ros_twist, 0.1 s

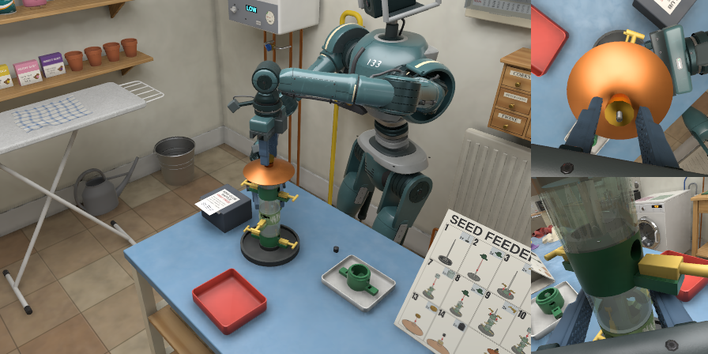R 547 270 1048, 25 95 -17, 97 -26 0, 57. L 546 269 1192, 0 1 -100, -72 -69 0, 38. Base. Camera 911 1218 1788, -29 -79 -54, -93 36 -2

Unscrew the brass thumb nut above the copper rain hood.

right_twist: {linear: {x: 0.000, y: 0.000, z: 0.000}, angular: {x: 0.00, y: 0.00, z: 0.00}}
right_gripper: {position: 0.049}
left_twist: {linear: {x: 0.000, y: 0.000, z: 0.000}, angular: {x: 0.01, y: 0.01, z: -2.26}}
left_gripper: {position: 0.038}
cmd_vel: {linear: {x: 0.000, y: 0.000}, angular: {z: 0.00}}
